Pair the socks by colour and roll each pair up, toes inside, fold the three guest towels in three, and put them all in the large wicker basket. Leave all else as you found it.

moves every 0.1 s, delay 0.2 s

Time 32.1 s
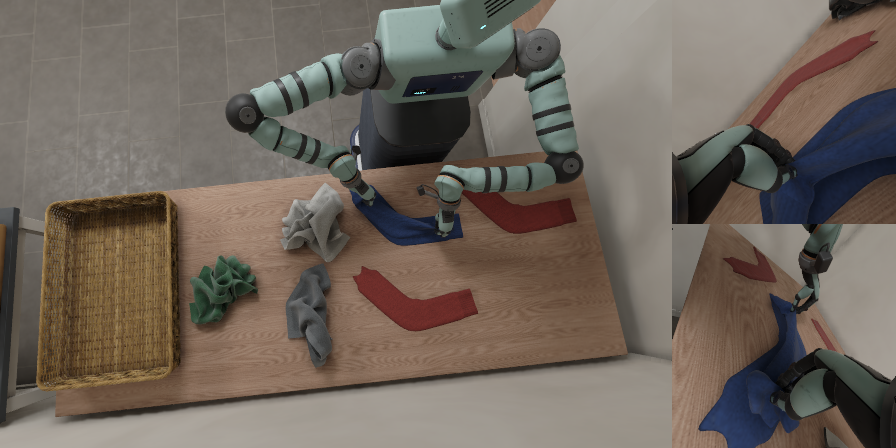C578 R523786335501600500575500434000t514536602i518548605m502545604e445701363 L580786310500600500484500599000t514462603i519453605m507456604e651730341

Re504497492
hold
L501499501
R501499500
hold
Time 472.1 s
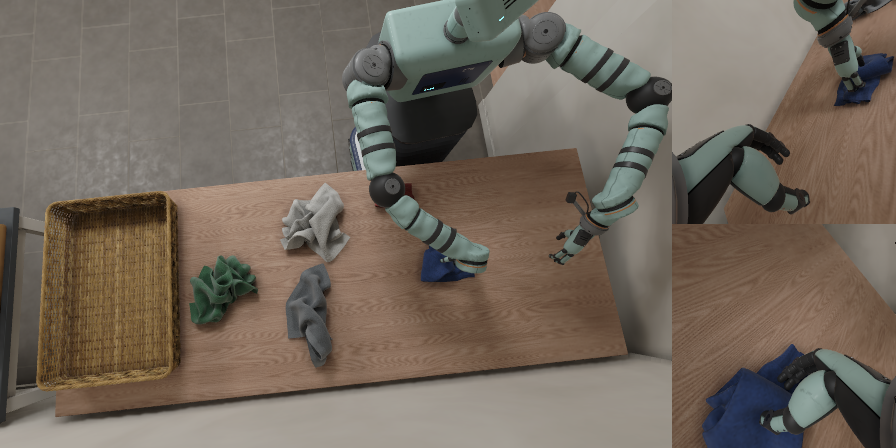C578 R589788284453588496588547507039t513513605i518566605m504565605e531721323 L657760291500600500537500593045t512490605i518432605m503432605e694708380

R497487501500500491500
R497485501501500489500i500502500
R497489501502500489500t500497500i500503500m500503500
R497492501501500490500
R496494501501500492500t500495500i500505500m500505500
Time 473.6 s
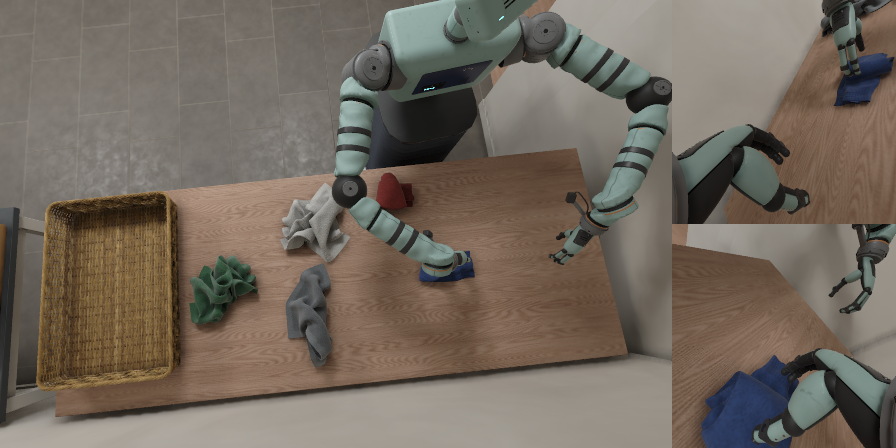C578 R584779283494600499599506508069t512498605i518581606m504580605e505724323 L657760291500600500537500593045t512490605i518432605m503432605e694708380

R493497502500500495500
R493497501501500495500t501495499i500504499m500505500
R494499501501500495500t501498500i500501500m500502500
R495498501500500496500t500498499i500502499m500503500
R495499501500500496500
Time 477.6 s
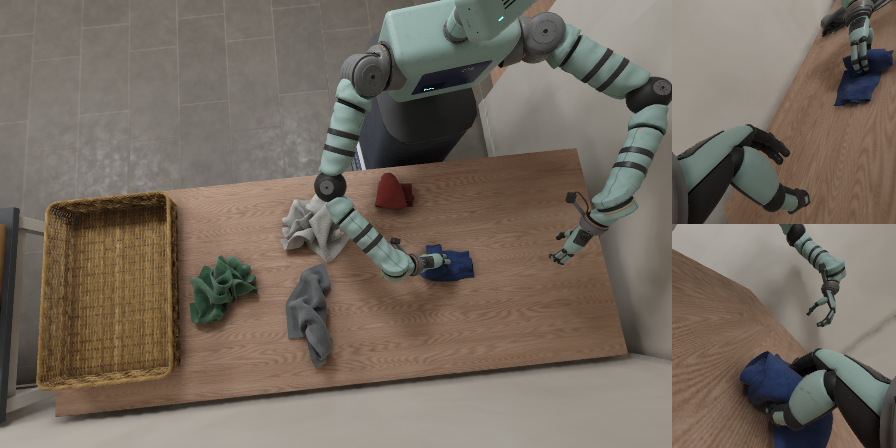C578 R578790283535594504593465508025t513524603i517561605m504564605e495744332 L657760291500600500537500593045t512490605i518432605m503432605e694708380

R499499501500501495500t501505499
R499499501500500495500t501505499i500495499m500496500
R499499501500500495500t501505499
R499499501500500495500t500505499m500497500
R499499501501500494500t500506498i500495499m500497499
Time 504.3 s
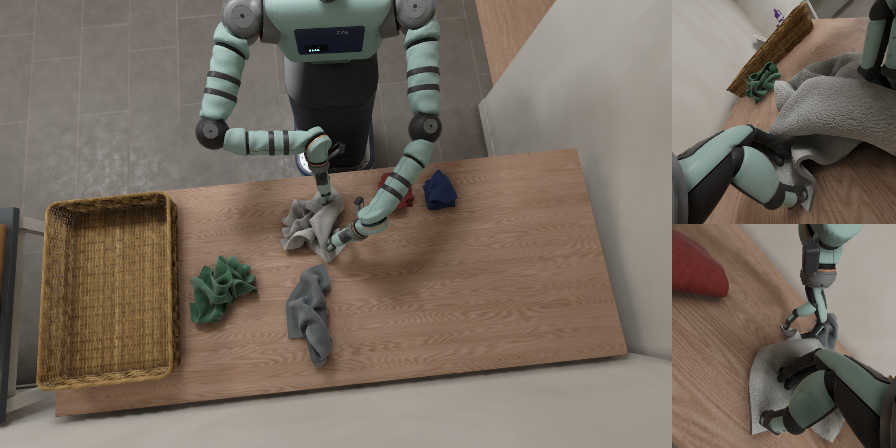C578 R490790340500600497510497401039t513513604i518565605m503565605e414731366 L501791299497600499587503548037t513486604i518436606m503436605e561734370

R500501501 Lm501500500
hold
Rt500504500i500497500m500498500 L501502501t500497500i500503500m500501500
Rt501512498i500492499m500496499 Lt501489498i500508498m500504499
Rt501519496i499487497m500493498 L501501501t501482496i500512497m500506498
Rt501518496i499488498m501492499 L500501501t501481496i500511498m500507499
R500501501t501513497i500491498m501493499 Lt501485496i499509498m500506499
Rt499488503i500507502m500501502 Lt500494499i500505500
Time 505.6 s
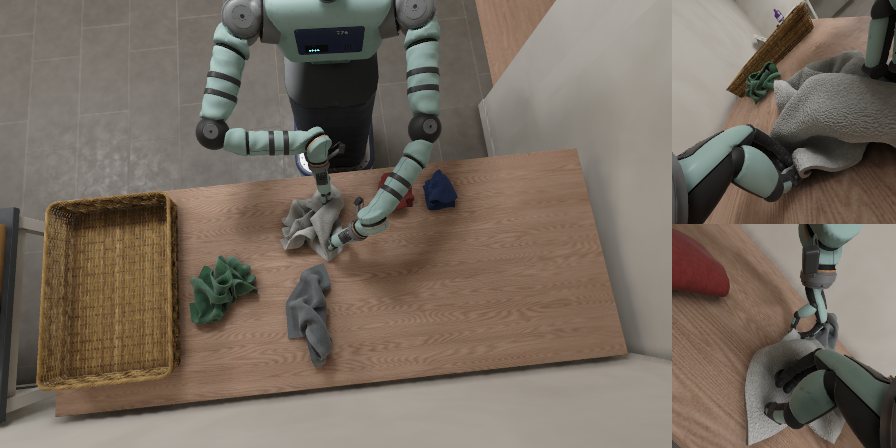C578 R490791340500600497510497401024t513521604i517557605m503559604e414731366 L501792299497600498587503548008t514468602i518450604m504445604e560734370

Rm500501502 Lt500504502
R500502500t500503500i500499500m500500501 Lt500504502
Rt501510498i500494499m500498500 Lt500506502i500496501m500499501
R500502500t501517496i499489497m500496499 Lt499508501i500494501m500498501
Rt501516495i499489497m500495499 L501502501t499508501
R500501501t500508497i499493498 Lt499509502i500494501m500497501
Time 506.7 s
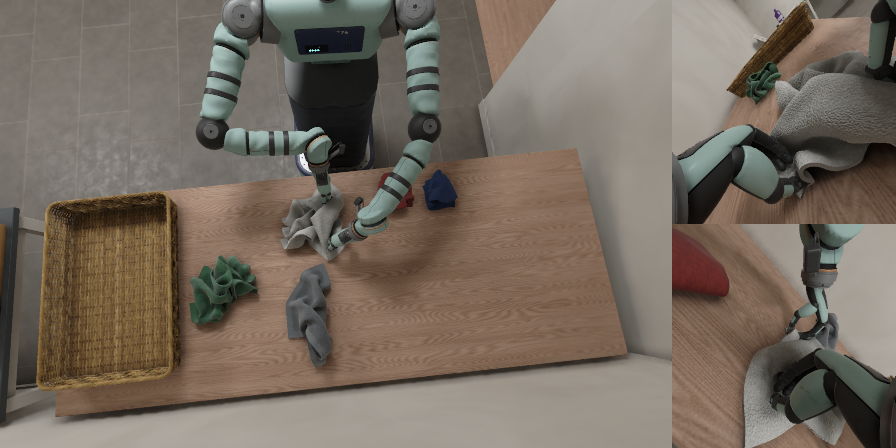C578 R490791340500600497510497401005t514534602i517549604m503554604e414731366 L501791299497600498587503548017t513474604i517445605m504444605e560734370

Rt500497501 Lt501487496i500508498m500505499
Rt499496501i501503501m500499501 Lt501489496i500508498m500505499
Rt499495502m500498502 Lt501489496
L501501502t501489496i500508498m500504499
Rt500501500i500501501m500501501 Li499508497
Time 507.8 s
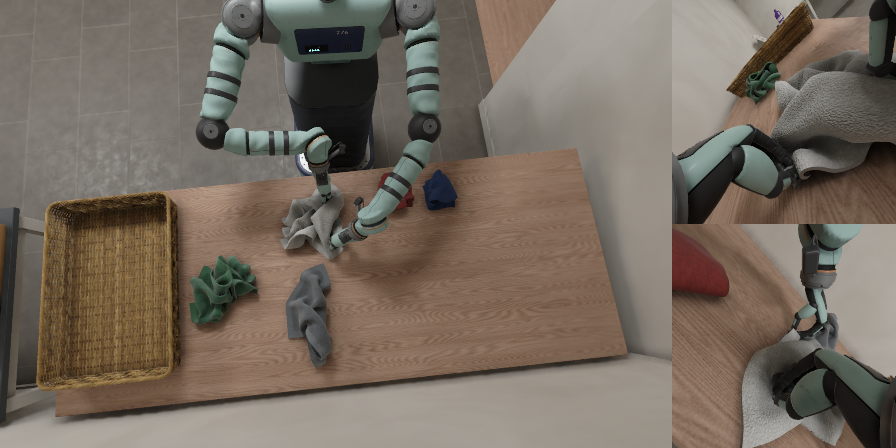C578 R490791340500600497510497401000t512540601i517546604m503550604e414731366 L501792299497600498587504548001t514465602i518452604m503452603e560734370

R500502501t502509496i500491496m500497499 Li499510496
L501501502
Lt501486494i499511496
Rt503509496 L501502501
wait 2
R499502501 L501501501
hold
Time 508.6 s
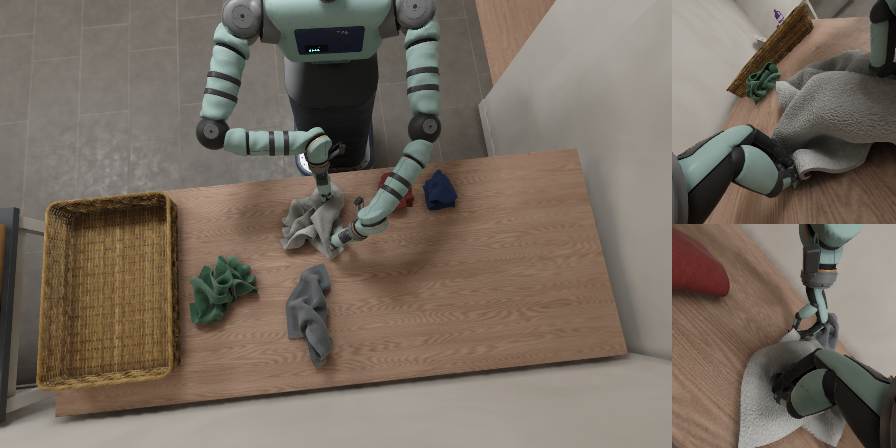C578 R490791340500600497511497401000t512541600i518545604m503548603e414731366 L501792299497600498587503548000t514465602i517451604m503453604e560734370

Rm500498500 Lt501486494
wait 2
R500499501
R500497502
R500494502500499500500t502504499i499494498
R500492503t501493502i500501500m500502501
R500494505500498500500t501485503i500507501m500506502
R501497506499497500500t501487503i500506501m500504502
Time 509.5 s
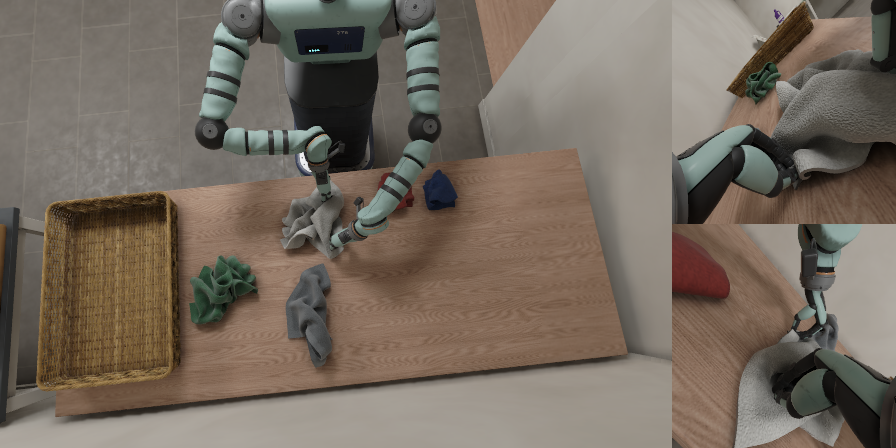C578 R490789340500600497511497401000t512540601i517546604m503548603e414730366 L501792299497600498587503548000t514465602i517451604m503453604e560734370

R503498507499497500500t500486502i500510501m500508501
R503497508499496500500t500494501i500504501m500503501
R504497508499496500500t500491500i500508500m500507500
R504498509499496500500t500497500i500502500m500502500
R503499507499497500500t500493500i500507500m500506500
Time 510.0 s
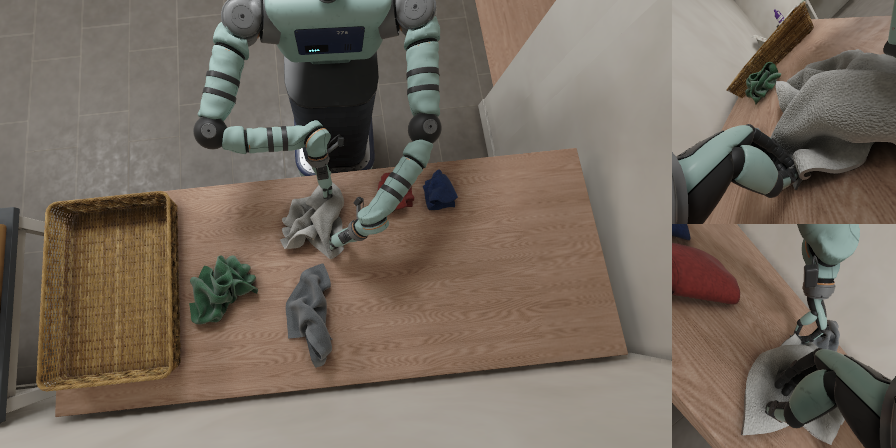C578 R491788344501600495518495402020t512524604i517556605m503556605e413730366 L501792299497600498587503548000t514465602i517451604m503453604e560734370

R502499505500498500500
R502501503500498500500i500504500
R501503501
R500505501
R500504501
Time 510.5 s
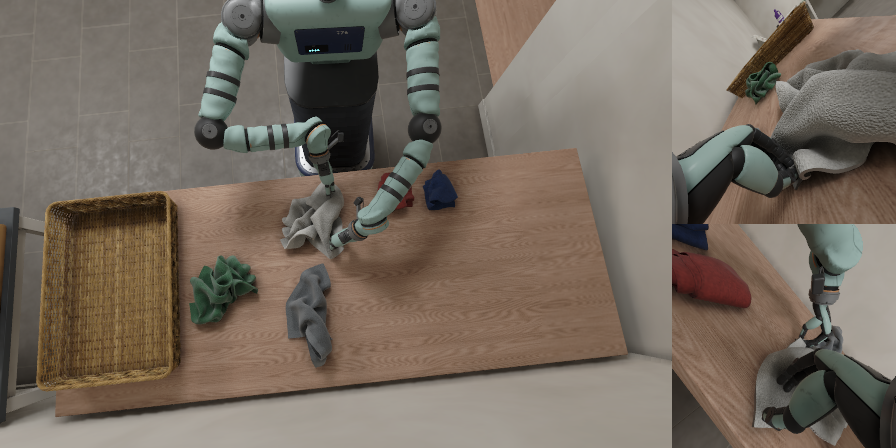C578 R492789346501600494522494403032t512517604i518562605m503562605e413731366 L501792299497600498587503548000t514465602i517451604m503453604e560734370

R500502500
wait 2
R500499501
Rm501501500
R500501501
hold
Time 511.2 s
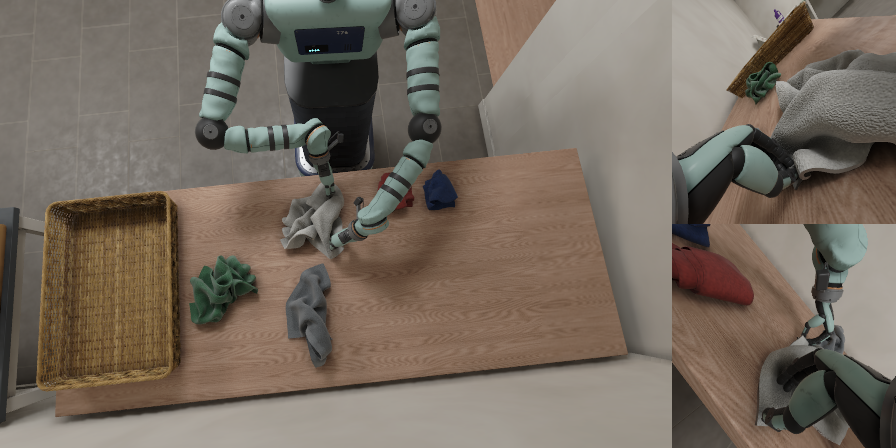C578 R492790346501600494522494403033t512517604i518562605m503562605e413732366 L501792299497600498587503548000t514465602i517451604m503453604e560734370

R500501500
R500501500
hold
R500501500m499501500
hold
R500501501 Lm501504499
hold
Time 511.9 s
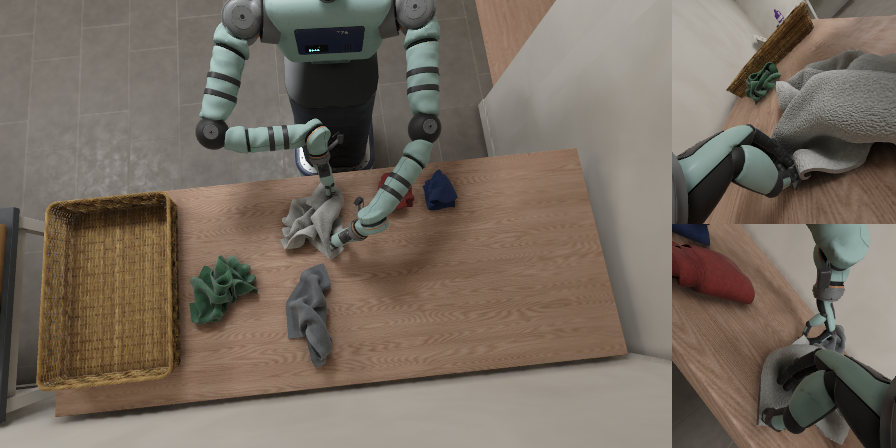C578 R492791346501600494522494403033t512517604i518562605m503562605e413733367 L501792299497600498587503548000t514465602i517451604m503453604e560734370

R500501500t501501501i500498500m500499501
R500502500t501506499i500496499m500499500
Rt502514497i500491498m500496499
Rt502521494i500488497m500494498
R500501500t502517496 Li500512496
Rt501511497i500493499m500494500
R500500501t500503500
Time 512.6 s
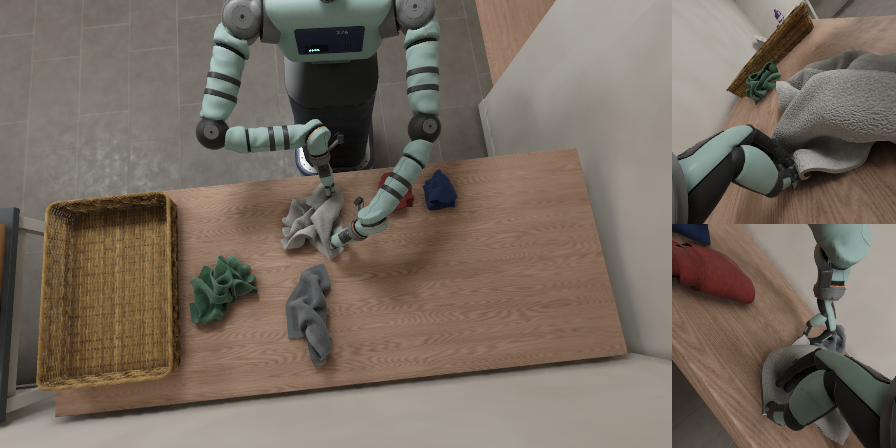C578 R492792346501600494522494403012t514531601i518553603m503559603e414733367 L501792299497600498587503548000t514465602i517451604m504453604e560734370

R500501501t499498502i500499501 Lt501485494
Rt499495503i500501501
Rt499495502m500499501 Lm500504498
Rt499495502i500502501 Lt501484493
R500502501t499494501i500503501m500500501 Li499512495
Rt499492502i500505501m500501501
Rt499490502i500507501m500502501
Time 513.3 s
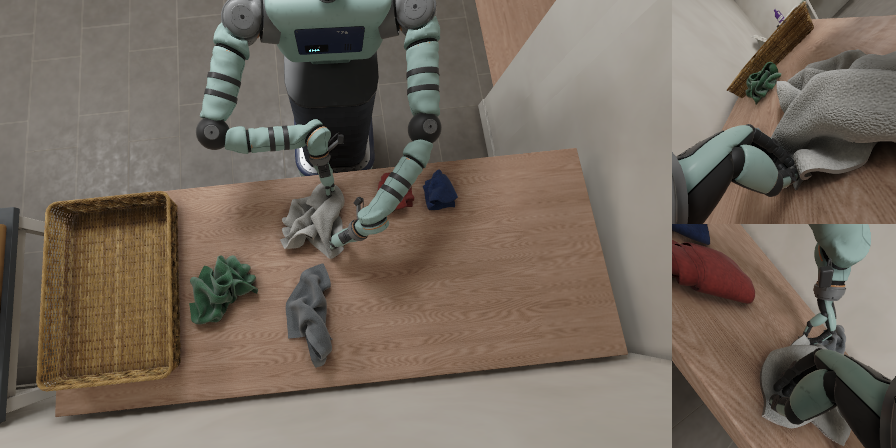C578 R493792346501600494522494403007t513532602i518550604m503555604e414734367 L501791299497600498587504548000t514465603i517452605m504454604e560734370

R500501501t500490502i500506501
Rt500490502i500505501m500502501
Rt500494502i500501501m500500501
Rt500502500i500499500
Rt501508498i500494499m500499500
Rt501513496i500491497m500497499
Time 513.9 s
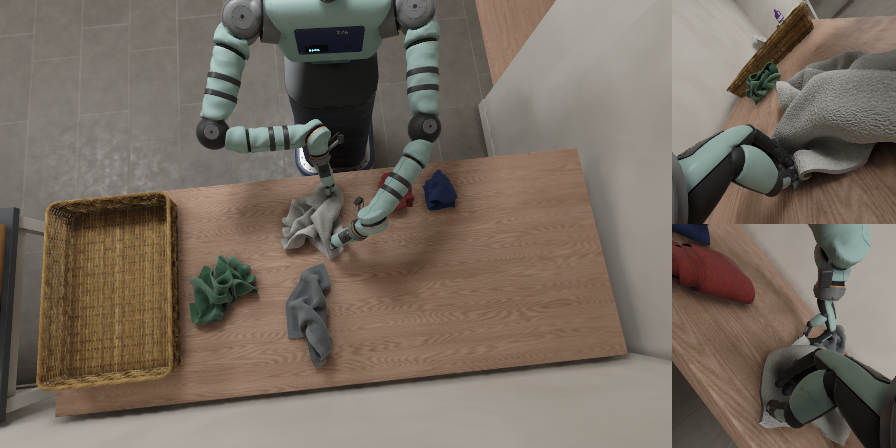C578 R493791346501600494522494403017t513526604i517556605m503555604e414733367 L501791299497600498587503548000t514465603i517452605m504454604e560734370

Rm500496499
Rt501512496i500492498m500495499
Rt501509497i500494498
Rm500496499
R499501501t501506498i499494498m500496499
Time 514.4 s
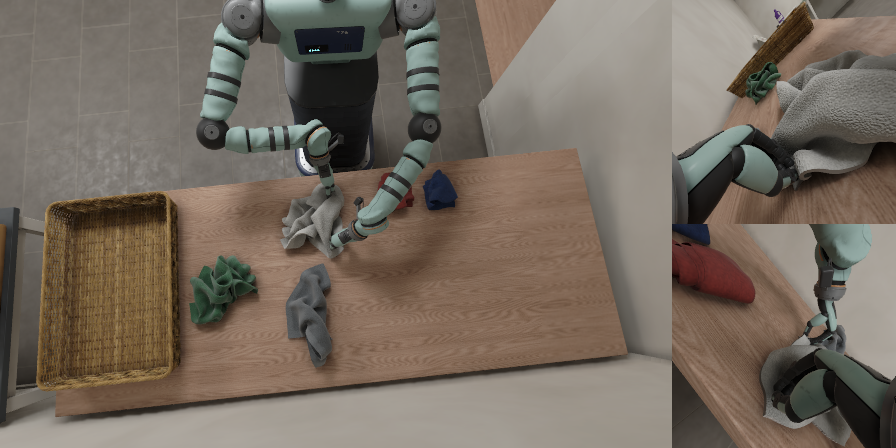C578 R493792346501600494522494403000t514539600i518547603m503552603e414734367 L501791299497600498587503548000t514465603i517452605m504454604e560734370

hold
R500502501t501504499i500495499m500498500
Rt501501500i500497499m500500501
Rt501502499i500496499m500500501
Rt502506497i500494498m500498500
R500501501t502508497i500493498
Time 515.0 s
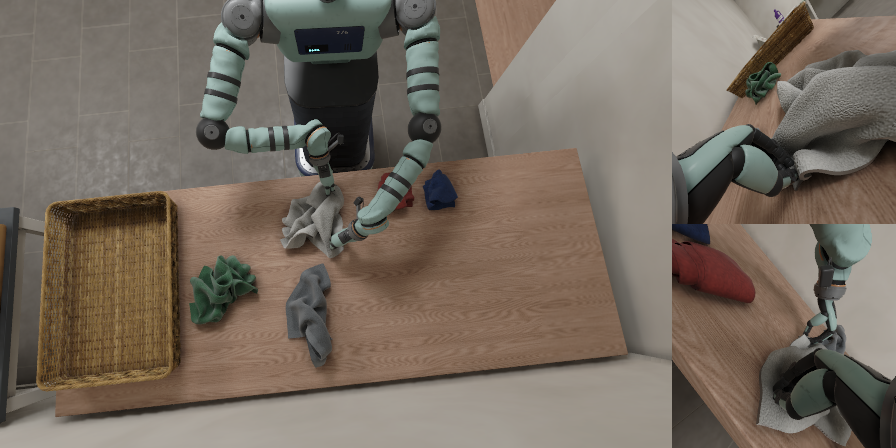C578 R492792346501600494522494403000t513541600i518546604m503547603e414734367 L501791299497600498587503548000t514465603i517452605m504454604e560734370

Rt502508497m500497500
Rt502508497i499493497
Rt502508497i499492497
Rm501497500
Rt502509496
Ri499491497
Rm500498499
hold
Rt503509496i500490496m500498499
hold
Ri500491496
R500499501t502508497
R500496502t502507497i499492497m500498500
R500492502t502503499i499494498m500499500
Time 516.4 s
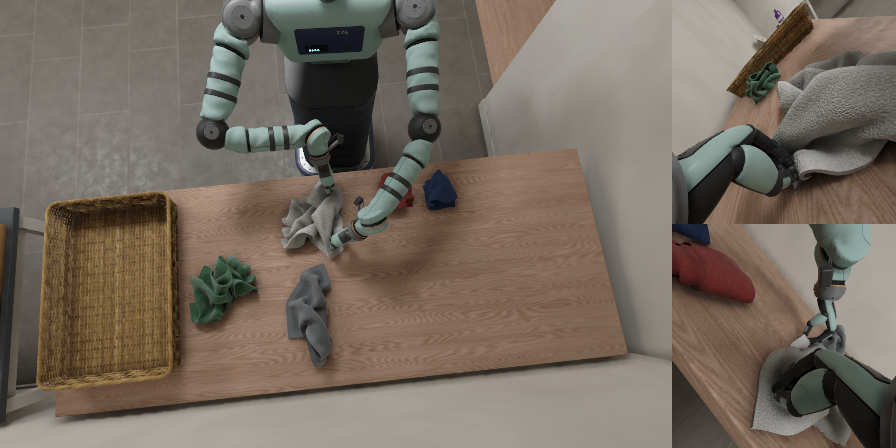C578 R492792346501600494522494403000t512542601i518546604m504546603e413734367 L501791299497600498587503548000t514465603i517452605m504454604e560734370

R500488501501499500500t501493502i499500500m500503501
R500488501t500486504i500505501m500506502
R500490501500499500500t500488503i500504501m500505502
R501493501500499500500t500487502i500508501m500508501
R501494500t500495500i500502500m500502500
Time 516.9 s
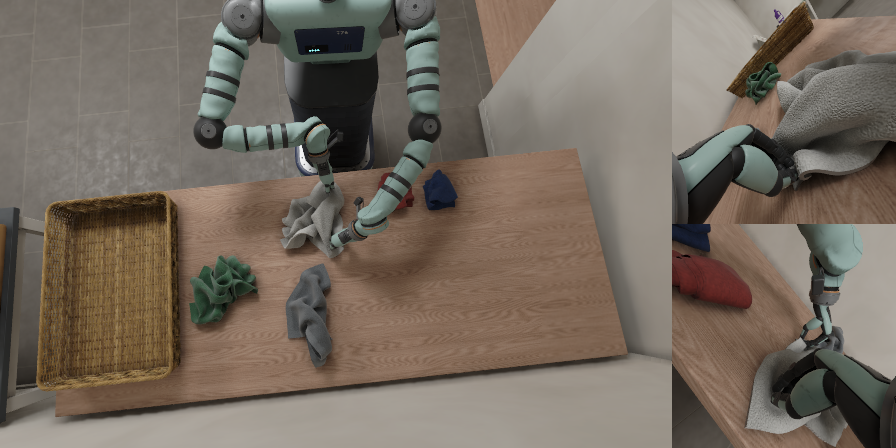C578 R492787347501600495523495403006t513532604i518550605m504550605e413731366 L501791299497600498587503548000t514465603i517452605m504454604e560734370

R501494499500499500500t500492500i500506500m500506500
R502495499t500498500i500501500m500501500
R502496499t500493500i500507500m500506500
R502496499501499500500t500498500i500502500m500502500
R502496499t500493500i500507500m500507500
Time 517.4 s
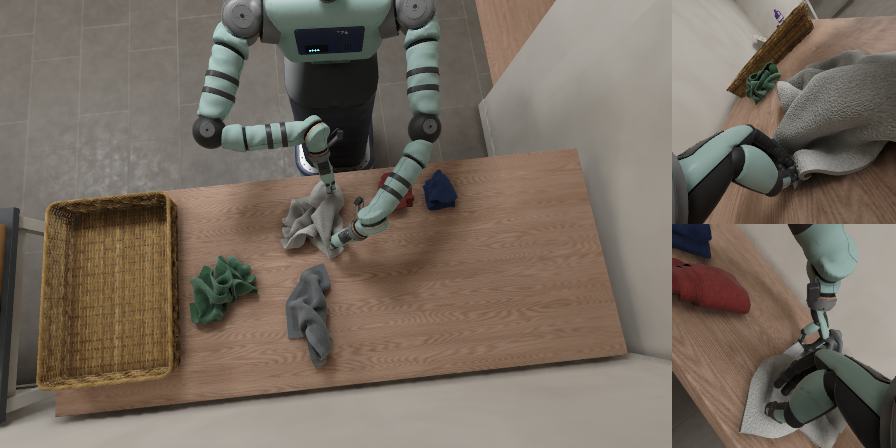C578 R493785346501600495525495403020t513523604i518555605m504556605e413729366 L501791299497600498587503548000t514465603i517452605m504454604e560734370

R502496499t500499500i500501500m500501500
R503496499t500493500i500506500m500506500
R503496499500499500500t500498500i500501500m500501500
R502497499t500493500i500507500m500507500
R502497499t500499500i500501500m500501500
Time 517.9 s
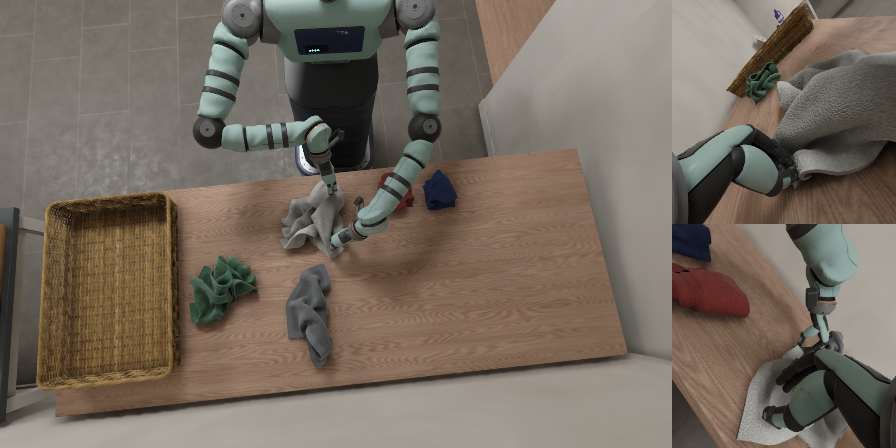C578 R494783345501600496526496404033t512517604i518562606m504562605e414728365 L501791299497600498587503548000t514465603i517452605m504454604e560734370

Rt500494500i500507500m500506500
R501498500t500499500i500501500m500501500
R501499500t500493500i500507500m500507500
R501499500t500489500i500510500m500511500
Rt500489500i500511500m500511500
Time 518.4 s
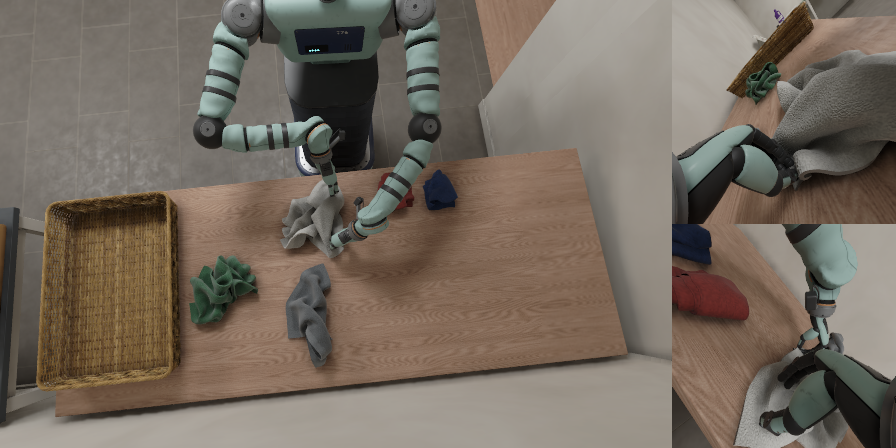C578 R495782345501600496526496404043t512512605i518567606m504567606e414728365 L501791299497600498587503548000t514465603i517452605m504454604e560734370

hold
hold
hold
R500501500
R500504500
R500506501
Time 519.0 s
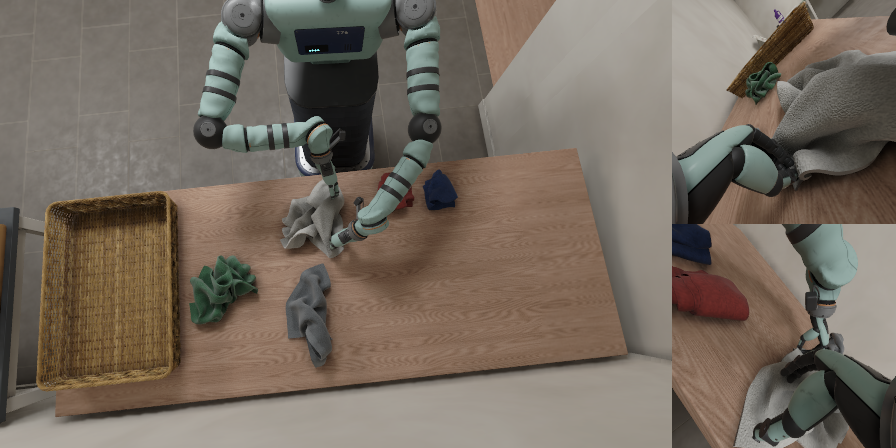C578 R495782345501600496526496404064t512501605i518578606m504578606e414728365 L501791299497600498587503548000t514465603i517452605m504454604e560734370

R500508501500499500500
R500511501
R500511501
R501509500
R501506500
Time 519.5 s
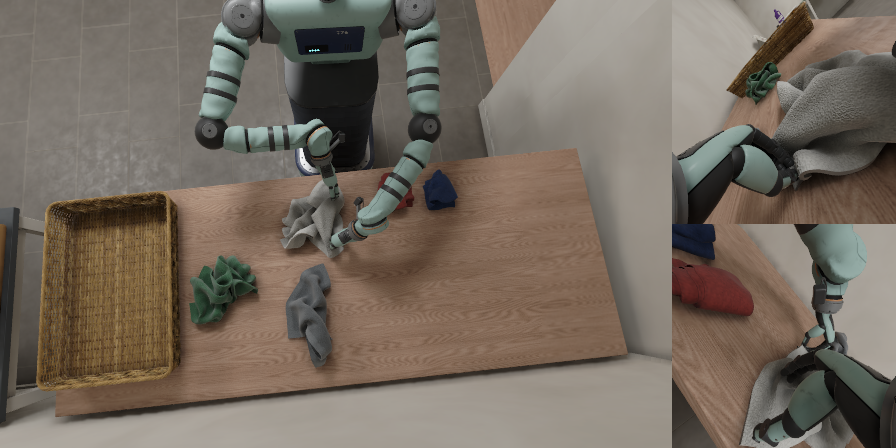C578 R495788345501600496527496404064t512501605i518578606m504578606e414732366 L501791299497600498587503548000t514465603i517452605m504454604e560734370

R500503501
hold
hold
R500499500
hold
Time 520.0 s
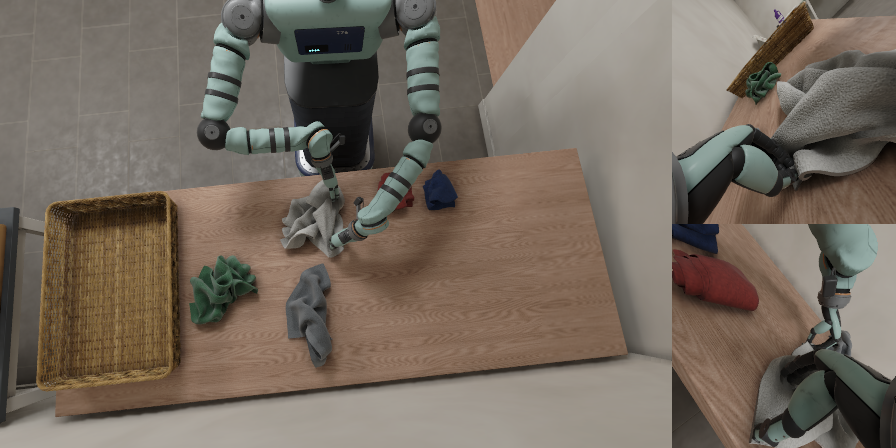C578 R495790345501600496527496404064t512501605i518578606m504578606e414733366 L501791299497600498587503548000t514465603i517452605m504454604e560734370

hold
R500501501
R500502501
R500502500
R500501500
R500501501t501499500
hold
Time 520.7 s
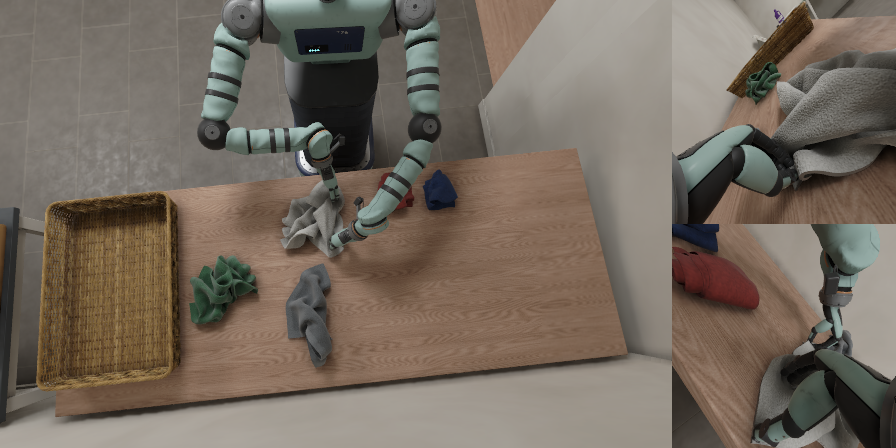C578 R495791345501600496527496404065t512501605i518578606m504578606e414734367 L501791299497600498587503548000t514465603i517452605m504454604e560734370

R500502500
Ri499500500
Rm499500499
R500502501t500502500i500498500m499498500
Rt500505500m500499500
Rt501514500i500492500m500496500
Rt501522499i500486500m500493499
Rt501523499i500486500m500492500
R501503500t501518498i500487499m500491499
Rm500493500
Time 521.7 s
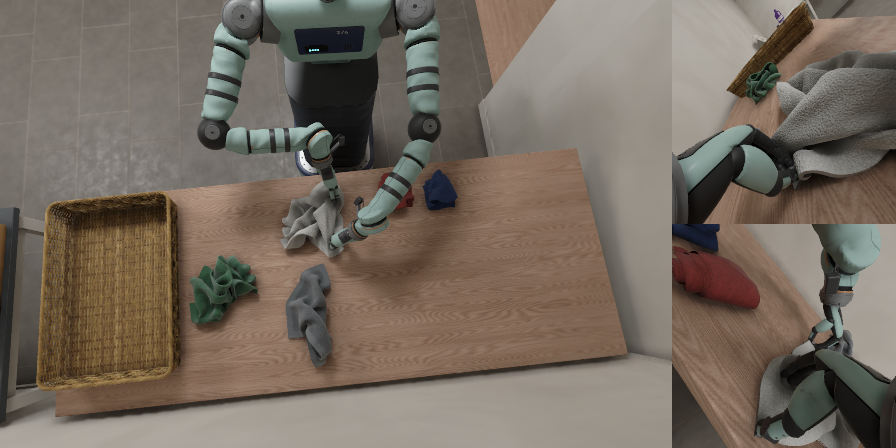C578 R495791345501600496527496404047t513512604i517571606m503573605e414734367 L501791299497600498587503548000t514465603i517452605m504454604e560734370

R500502501t501500500i500496500m500497500
Rt500490501i500503500m500502500
Rt499484502i500507501m500505501
Rt499483501i500507500m500505501
Rt499484501i500507500m500504501
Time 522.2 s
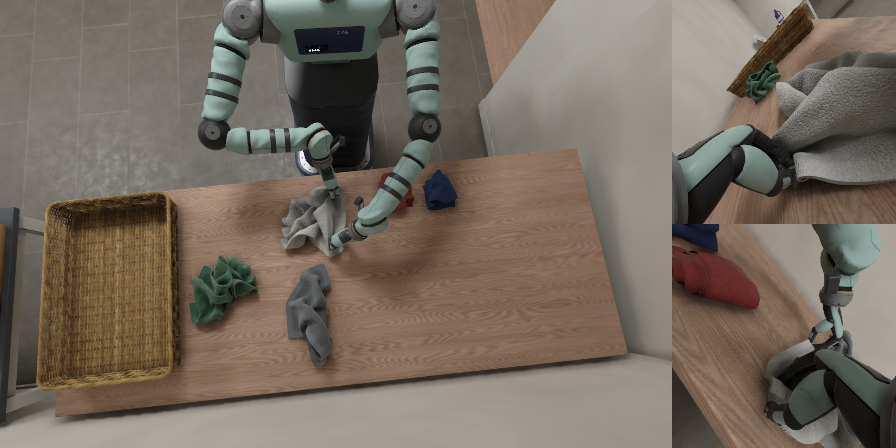C578 R495792344502600496527495404033t513521603i517565605m503567604e414734367 L501791299497600498587504548000t514465603i517452605m504454604e560734370

Rt500486500i500505500m500503500
R500502501t500488500i501504500m500502500
hold
hold
Rt501500500i500498500m500498500
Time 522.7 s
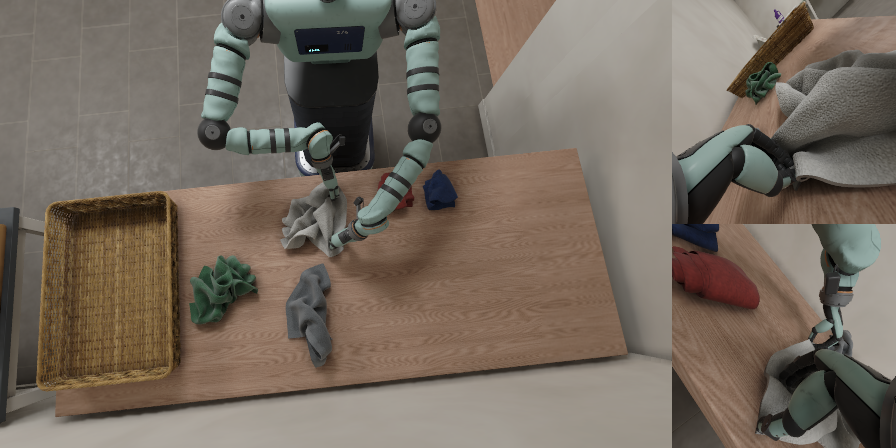C578 R495791344501600496527496404054t512505604i518572605m503572605e414734367 L501791299497600498587504548000t514465603i517452605m504454604e560734370

Rt500504500i500497500m500497500
R500503501t500505500i500496500
hold
Rt501506500m500498500
R500502500i500497500
Rt501513500i500492500m500496500
Rt501521498i499486499m500493499
Rt502523497i499485498m500492498
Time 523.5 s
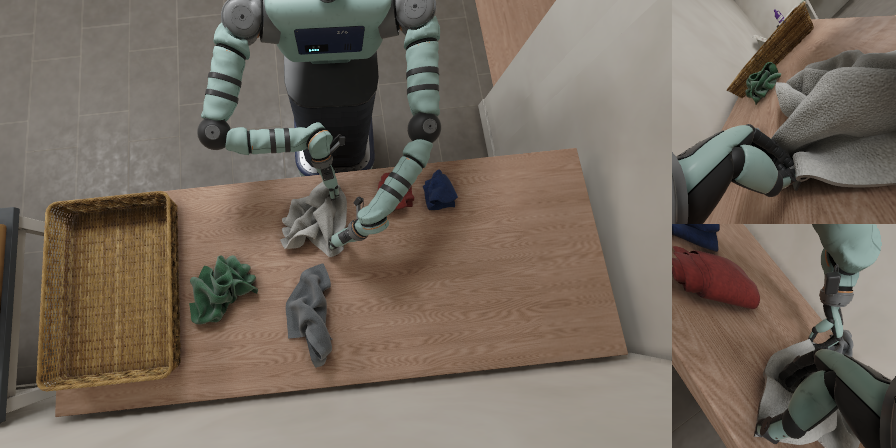C578 R495791344501600496527496404050t512507604i518569605m503569605e414734367 L501791299497600498587503548000t514465603i517452605m504454604e560734370

R500503501t502519497i500486498m500491499
Rt501508499i500492499m500493500
Rt500500501i500496500
R500503501t499497501i500497500m500496500
Rt499496501i500498500m500497500
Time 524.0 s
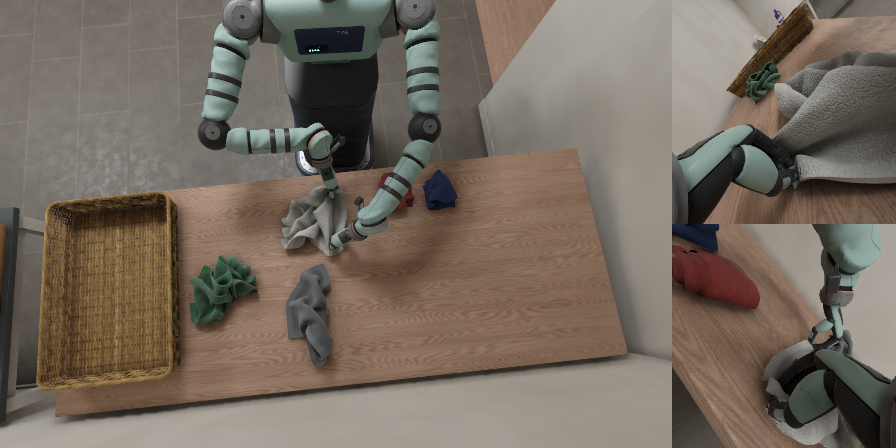C578 R495792344502600496527495404017t514527603i517555604m503558604e414734367 L501791299497600498587503548000t514465603i517452605m504454604e560734370

R500503502t499496501
Rt499496502i500499501
R500504502t500496501i500500501m500498500
Rt500494501i500502501m500500501
R500503502t500491501i500506501m500504501
Rt499489501i500509500m500507500
Ri500509501
Rt500491501i501510501m500506500
Rt500491501i501508501m500504501
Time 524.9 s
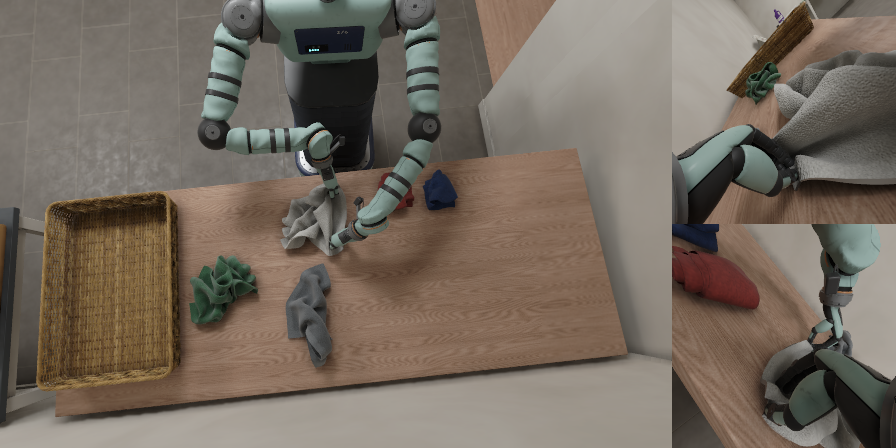C578 R495792344502600496527495404026t513521604i517558605m503561605e415734367 L501791299497600498587503548000t514465603i517452605m504454604e560734370

R500503501t500491501i501508501m500503501
Rt500496501i500502501m500499501
R500502501t500503500i500497500m500499500
Rt501511499i500492499m500497499
Rt501517496i500488497m500495498
Rt502518495i500487497m500494498
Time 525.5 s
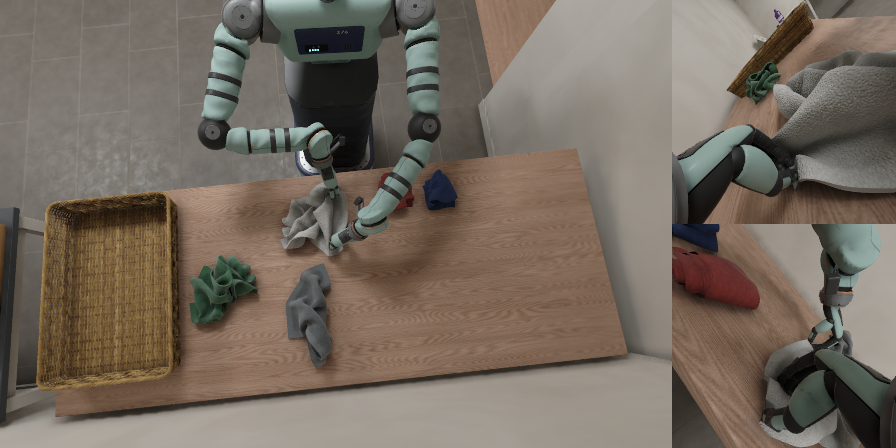C578 R495791344502600496527496404035t512517604i518564606m503565606e415734367 L501791299497600498587504548000t514465603i517452605m504454604e560734370

Rt501515496i499489498m500494499
R500502501i499491498m500495499
Rt500507499i499492499m500496500
Rm500496500
R499503501t500502500i500495499
